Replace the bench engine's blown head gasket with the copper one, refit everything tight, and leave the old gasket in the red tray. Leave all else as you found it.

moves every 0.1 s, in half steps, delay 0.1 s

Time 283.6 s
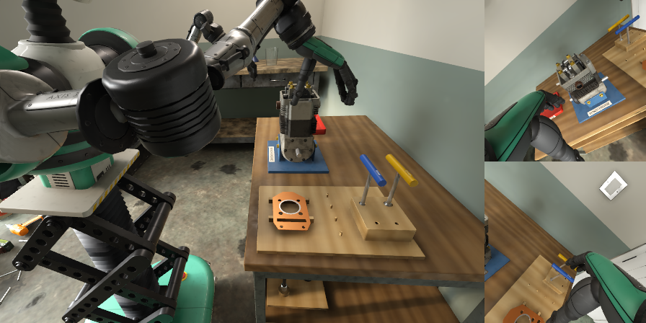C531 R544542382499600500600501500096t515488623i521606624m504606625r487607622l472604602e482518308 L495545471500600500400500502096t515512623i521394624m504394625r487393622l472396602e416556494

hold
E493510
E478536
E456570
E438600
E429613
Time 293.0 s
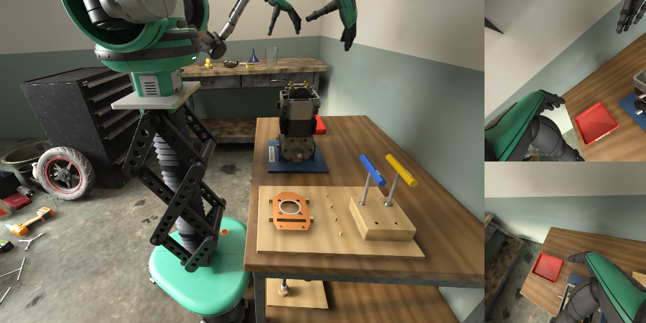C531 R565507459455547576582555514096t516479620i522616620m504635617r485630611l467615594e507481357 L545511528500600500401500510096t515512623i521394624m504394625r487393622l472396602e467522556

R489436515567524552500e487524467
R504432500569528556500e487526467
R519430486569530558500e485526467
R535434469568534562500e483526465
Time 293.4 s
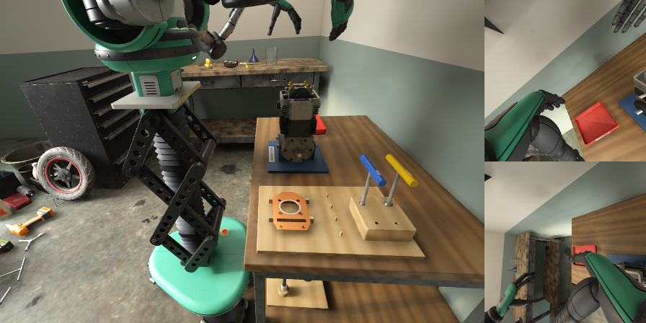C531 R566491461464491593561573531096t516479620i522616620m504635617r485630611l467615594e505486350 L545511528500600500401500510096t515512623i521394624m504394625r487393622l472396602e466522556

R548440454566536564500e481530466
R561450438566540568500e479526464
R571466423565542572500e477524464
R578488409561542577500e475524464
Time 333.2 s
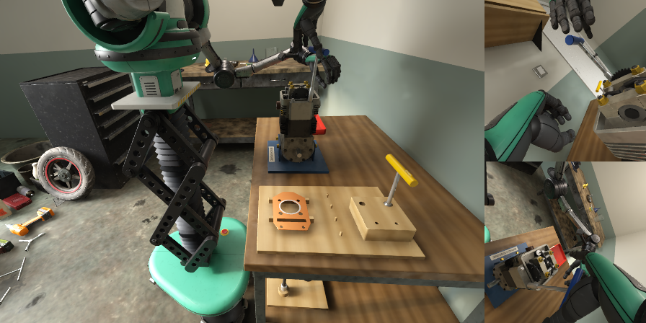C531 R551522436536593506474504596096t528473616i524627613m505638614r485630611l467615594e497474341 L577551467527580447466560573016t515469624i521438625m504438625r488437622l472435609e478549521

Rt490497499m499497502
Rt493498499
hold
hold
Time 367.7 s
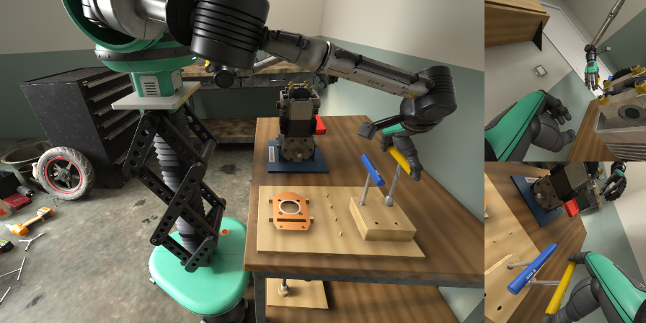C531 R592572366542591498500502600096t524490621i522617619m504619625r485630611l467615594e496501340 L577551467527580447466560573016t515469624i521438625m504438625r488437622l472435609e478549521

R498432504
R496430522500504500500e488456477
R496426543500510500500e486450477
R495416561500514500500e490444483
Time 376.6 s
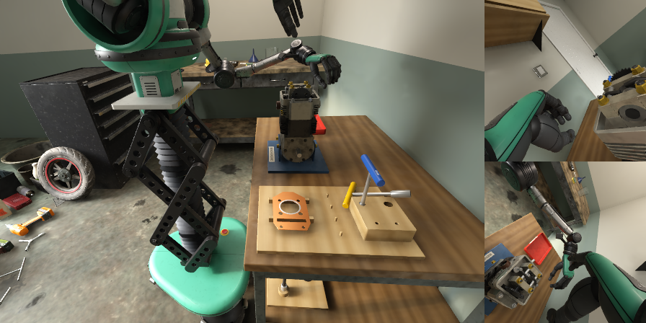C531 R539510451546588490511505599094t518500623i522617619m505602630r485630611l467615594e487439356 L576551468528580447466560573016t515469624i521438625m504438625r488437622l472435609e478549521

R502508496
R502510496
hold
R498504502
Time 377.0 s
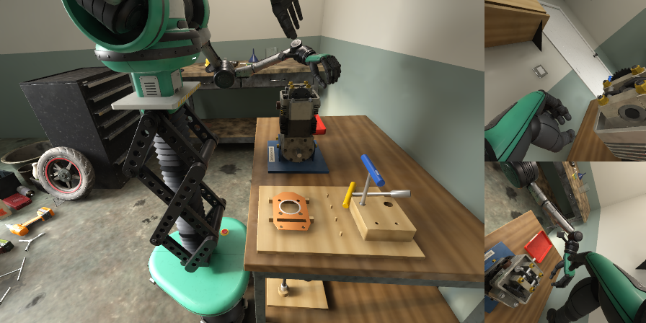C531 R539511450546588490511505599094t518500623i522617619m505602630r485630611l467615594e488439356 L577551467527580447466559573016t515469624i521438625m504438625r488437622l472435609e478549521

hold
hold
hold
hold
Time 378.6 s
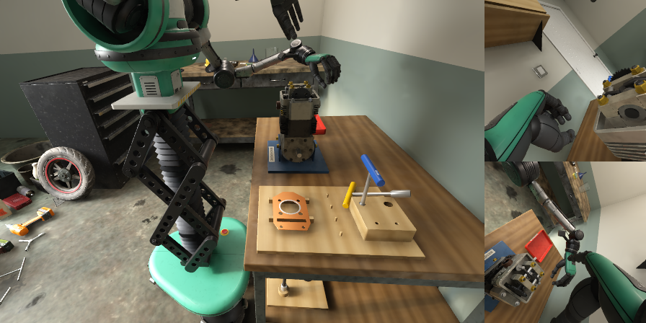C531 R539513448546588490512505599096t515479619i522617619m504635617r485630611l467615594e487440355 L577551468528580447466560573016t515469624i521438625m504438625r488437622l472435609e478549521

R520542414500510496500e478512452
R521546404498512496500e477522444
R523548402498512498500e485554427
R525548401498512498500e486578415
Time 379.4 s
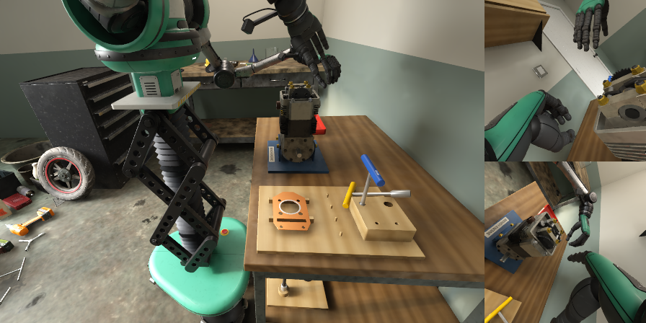C531 R549531411548586482527505596096t515479619i522617619m504635617r485630611l467615594e480460329 L577551467528580447466560573016t515469624i521438625m504438625r488437622l472435609e478549521

R524582434498514496500e489572471
R524596456498514498500e507562487
R524604472498514498500e520556500
R522608482498512496500e527556508 Le500500500
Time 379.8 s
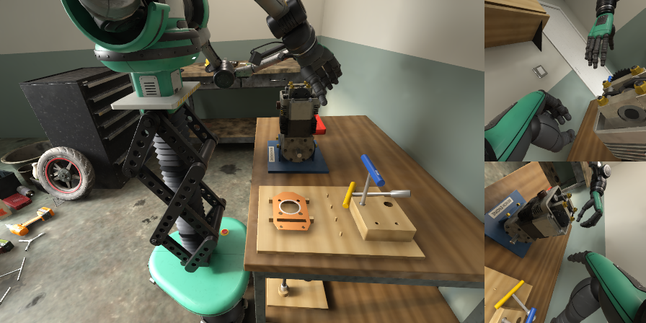C531 R554548399547585477535506593096t515479619i522617619m504635617r485630611l467615594e477474322 L576551467528580447466560573016t515469624i521438625m504438625r488437622l472435609e478549521

R520608482500512496500e525562510 Le500498502
R520606482500512496500e521566512 Le501500494
R520608480500512496500e519572514
R522606482498510496500e518570516
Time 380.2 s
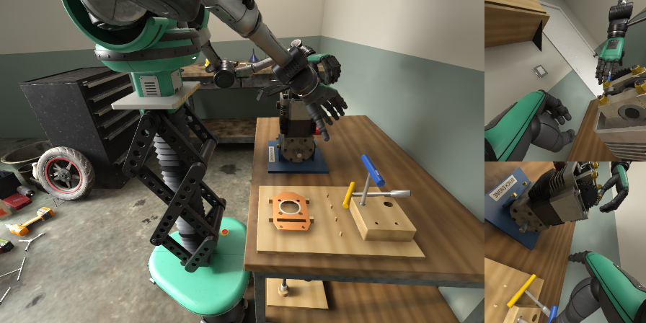C531 R558569395547584472544506590096t515479619i522617619m504635617r485630611l467615594e482486324 L577551468527580447466560573016t515469624i521438625m504438625r488437622l472435609e478549520

R523600484500508496500e516568521
R525590488500506496500e516560523
R525580490500504496500e516550525
R527572492500502498500e514546525
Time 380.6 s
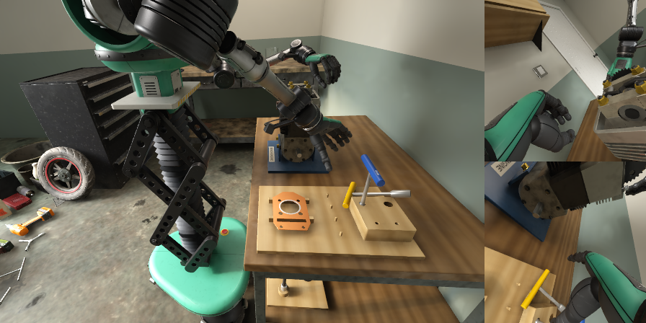C531 R563589391547583469549506587096t515479619i522617619m504635617r485630611l467615594e486499328 L577551467528580447466560573016t515469624i521438625m504438625r488437622l472435609e478549520

R527564492
R527562492
R527562492
R526556494
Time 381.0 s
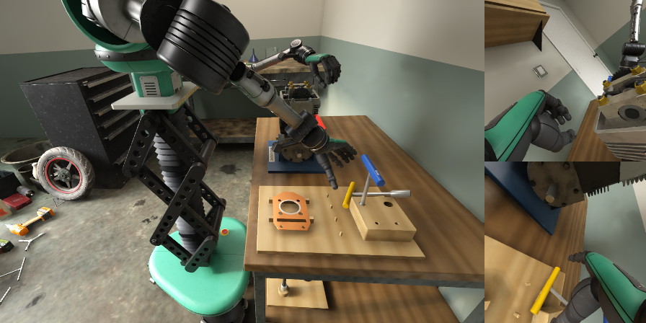C531 R569604389547582468549506587096t515479619i522617619m504635617r485630611l467615594e489510335 L577551467528580447466560573016t515469624i521438625m504438625r488437622l472435609e478549520

R520546494
R510526497
R504508498
R500498500
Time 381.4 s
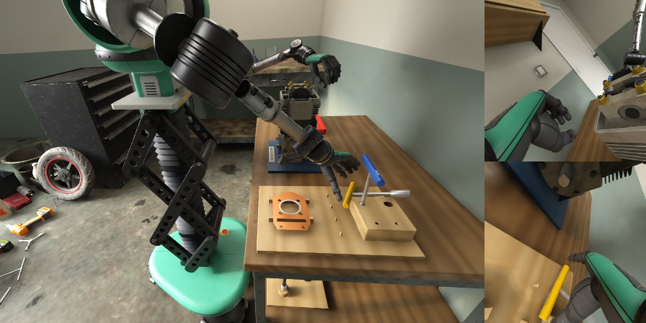C531 R572610389547582468549505587096t515479619i522617619m504635617r485630611l467615594e490515338 L577551467528580447466560573016t515469624i521438625m504438625r488437622l472435609e478549520

hold
hold
R506510495
R509520491
R511524489
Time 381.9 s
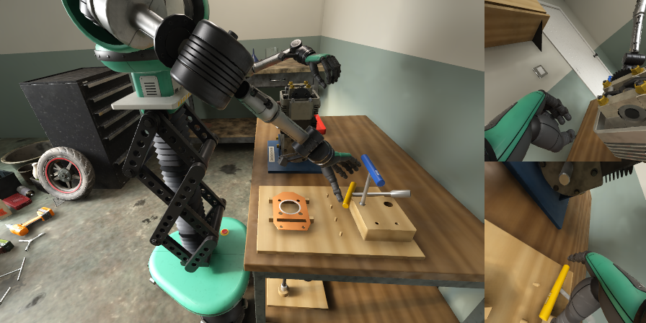C531 R573612388547582468549505587096t515479619i522617619m504635617r485630611l467615594e490516339 L577551467528580447466560573016t515469624i521438625m504438625r488437622l472435609e478549520

R511520489
R511518491
R507514493
R506508497
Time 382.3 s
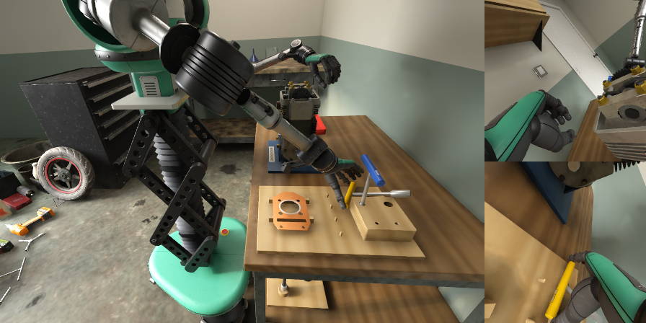C531 R575616386547582468549505587096t515479619i522617619m504635617r485630611l467615594e490518341 L577551467528580447466560573016t515469624i521438625m504438625r488437622l472435609e478549520

R502502500
hold
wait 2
Rt500507503m499487506
Rt499520505m499480509
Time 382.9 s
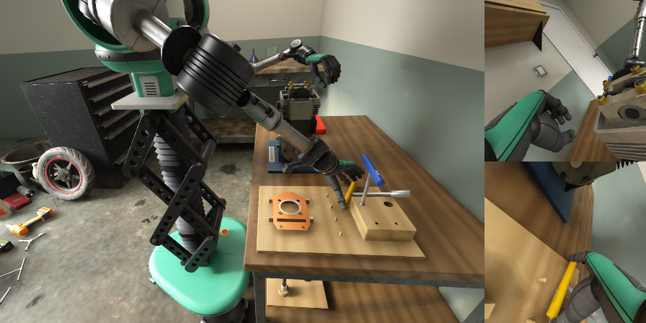C531 R575617386547582468549505587096t515479619i522617619m504635617r485630611l467615594e491519342 L577551467528580447466560573016t515469624i521438625m504438625r488437622l472435609e478549520

Rt499520504m500481508
Rm500486504
Rt503507501m501481505
Rt501507501m501480505
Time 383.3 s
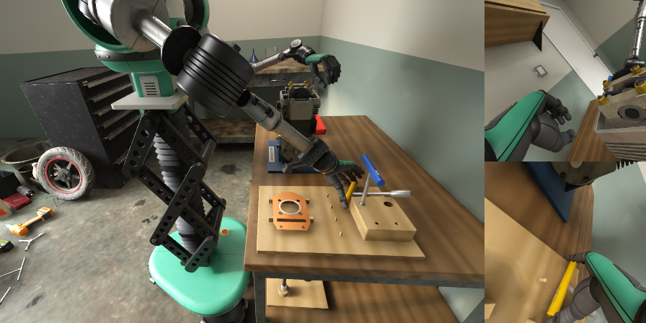C531 R575617386547582468549505587096t515491622i522617619m503621623r485630611l467615594e491519342 L577551467528580447466560573016t515469624i521438625m504438625r488437622l472435609e478549520

Rt503508502m501482505
Rt503510502m501487504
Rt503511503m501488503
Rt503511503m501489503
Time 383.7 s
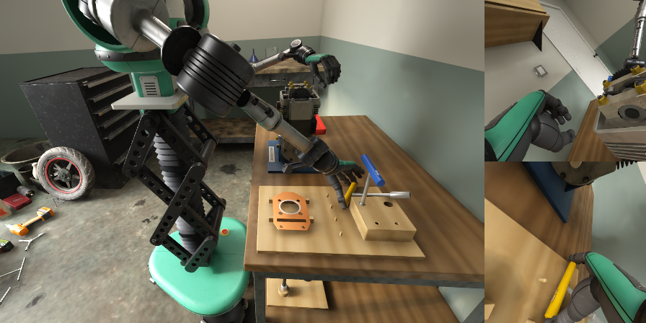C531 R575616386547582469549505587096t520488621i522617619m504618625r485630611l467615594e490519342 L577551467528580447466560573016t515469624i521438625m504438625r488437622l472435609e478549520

hold
hold
R500486504
R503470506
R507456509
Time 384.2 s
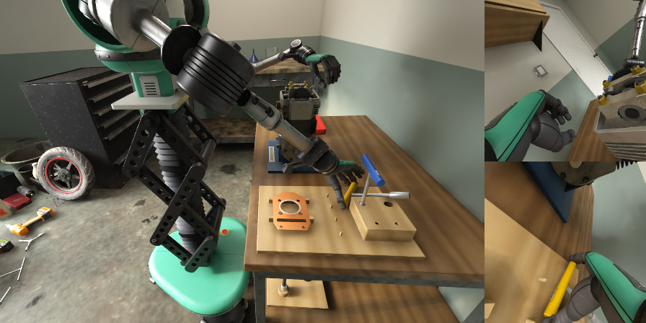C531 R575616386547582468549505587096t522488621i522617619m504618625r485630611l467615594e491518341 L577551467528580447466560573016t515469624i521438625m504438625r488437622l472435609e478549520

R507452511
R511448515
R514444517e520452500
R516442519
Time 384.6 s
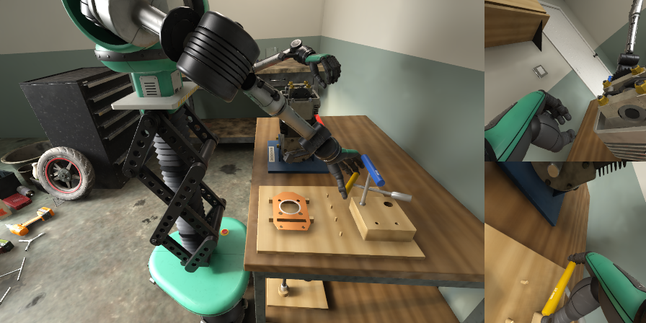C531 R577606389547582468549505587096t524489621i522617619m504618625r485630611l467615594e494509340 L577551467528580447466560573016t515469624i521438625m504438625r488437622l472435609e478549520

R514442519
R512450517
R511456515
R507472509
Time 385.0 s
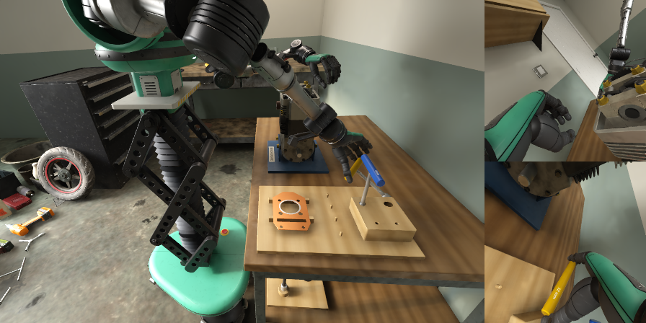C531 R579595392547582468549505587096t524489621i522617619m504618625r485630611l467615594e497501340 L577551467527580447466560573016t515469624i521438625m504438625r488437622l472435609e478549520

hold
hold
hold
R497482512493500493500
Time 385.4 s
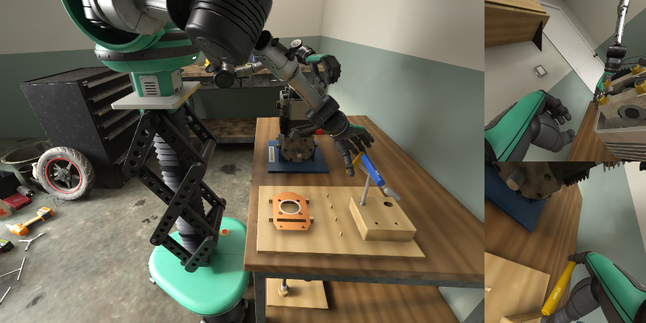C531 R580593393547582468549505587096t524489621i522617619m504618625r485630611l467615594e497500340 L577551467527580447466560573016t515469624i521438625m504438625r488437622l472435609e478549520

R496464522489500485500
R495452531484498479500
R494454527482498476500
R494458523482498474500
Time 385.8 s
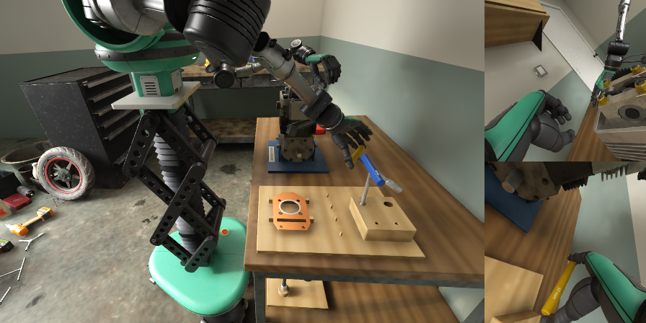C531 R580586397555574462549508587096t524489621i522618619m504618625r485630611l467615594e496501339 L577551467527580447466560573016t515469624i521438625m504438625r488437622l472435609e478549520

R495464516482496474500e500502500
R497468510482494476500
R497470508482494474500
R494474505482494474500
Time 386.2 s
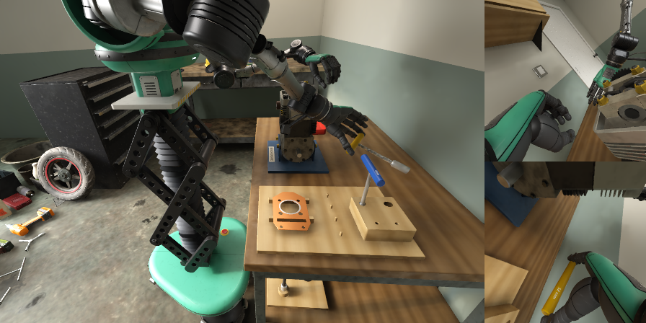C531 R579579400567560456548509587096t525489621i523618619m504618625r485630611l467615594e496501339 L577551467527580447466560573016t515469624i521438625m504438625r488437622l472435609e478549520

R496476502482492474500
R496478500482492476500
R496480498484492475500t500510502
R496480500484492475500i499499500
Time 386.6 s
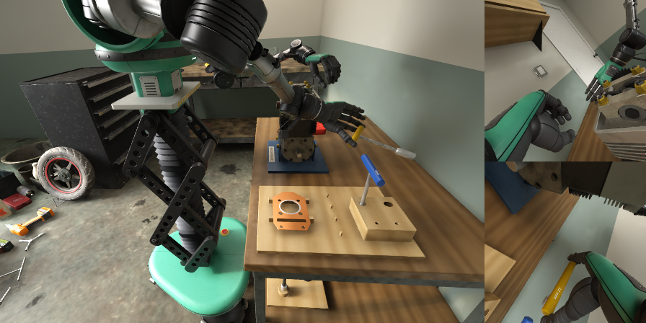C531 R579573400579540453546512588096t525489621i523618619m504618625r485630611l467615594e495504339 L577551467528580447466560573016t515469624i521438625m504438625r488437622l472435609e478549520

R498478500482492474500t498510503i499500500
R498478500482492476500t496510503i499503498
R498482500484494477500t495510503i499507496e502502504
R498488500491496485500i499508495
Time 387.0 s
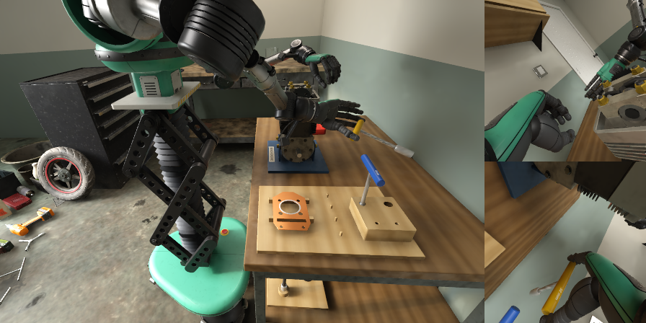C531 R579569400586522454543515589096t526489621i523617619m503617625r485630611l467615594e494505338 L577551467528580447466560573016t515469624i521438625m504438625r488437622l472435609e478549520

hold
Rt500510502i500495503
Rt499510502
Ri501493504
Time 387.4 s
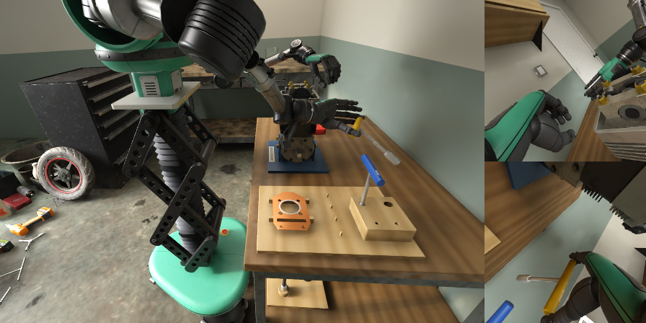C531 R579567400588515455543515589096t525488621i522623616m504618625r485630611l467615594e495505339 L577551467528580447466560573016t515469624i521438625m504438625r488437622l472435609e478549520

R503496494503498506500t499511503i501490505m500490503
R511494485508496517500t503511503i500489505
R516488476513492529500t507510503i498489505
R518488474515490533500
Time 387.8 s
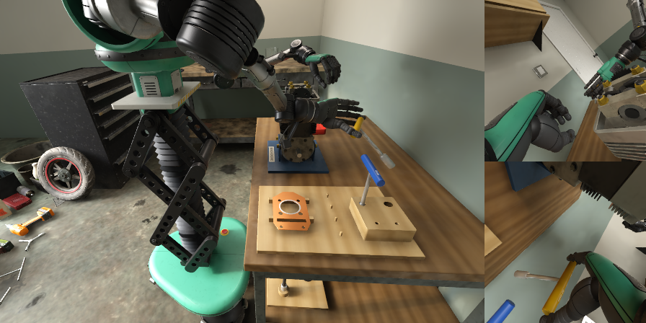C531 R580567398587523457540516590096t529489621i524613621m503617625r485630611l467615594e493501336 L577551468527580447466560573016t515469624i521438625m504438625r488437622l472435609e478549520

R518486474515490533500
R518488474515490533500
R520488474517490535500
R520490472517490535500
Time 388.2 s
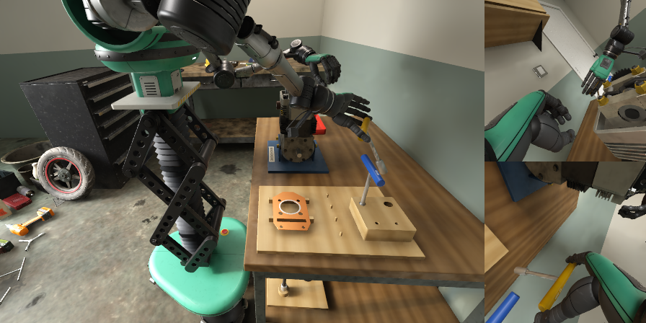C531 R584566394582546467530514594096t535489621i524611622m502615626r485630611l467615594e491492332 L577551467528580447466560573016t515469624i521438625m504438625r488437622l472435609e478549520

R520488476517490535500
R518488476515490535500
R520488474515492535500
R522486472517492533500e531434549
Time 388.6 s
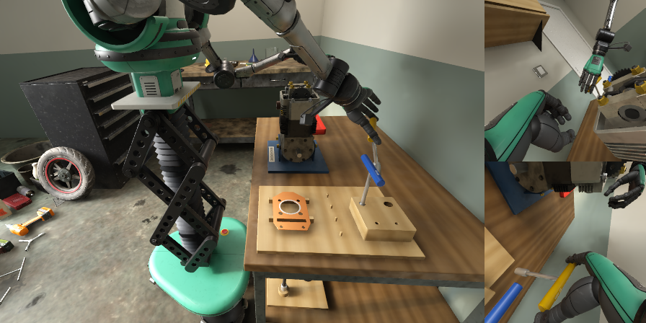C531 R587565390572565478521510597096t535489621i524610622m502615626r485630611l467615594e493482334 L577551467528580447466560573016t515469624i521438625m504438625r488437622l472435609e478549520

R523488466515490531500e528464544
R520494456513486533500e521494530
R521498438510480527500e517526515
R519500416506474518500e508554497 Le500498500
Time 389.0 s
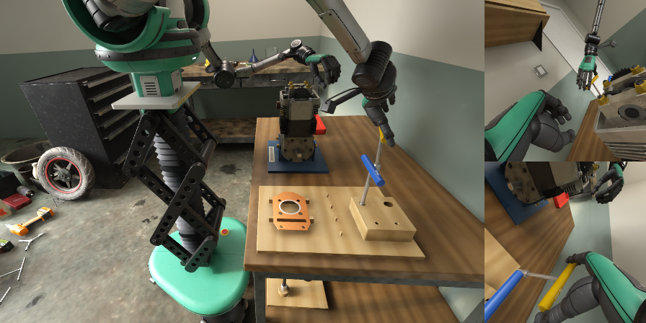C531 R591563383558581490512504599096t535489621i524610623m502615626r485630611l467615594e498473342 L577552468527580447466560573016t515469624i521438625m504438625r488437622l472435609e478549520

R514508408503472510500e503570492
R507520417500476504500e506576495
R505526443500484502500e504570504
R503528472e503552506
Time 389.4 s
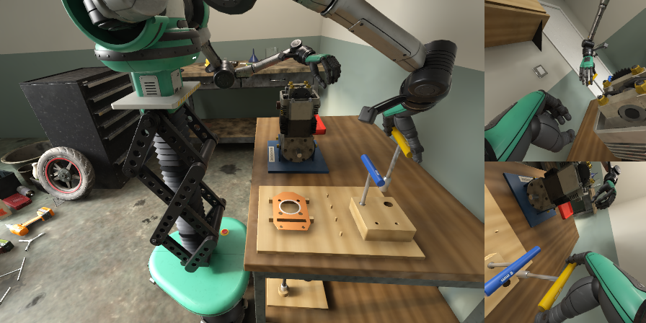C531 R594565368551586502494501600096t535489621i524610623m502615626r485630611l467615594e500485342 L577551467527580447466559573016t515469624i521438625m504438625r488437622l472435609e478549520

R501522494e502532504
R500510502e500514500
Re500502500
hold
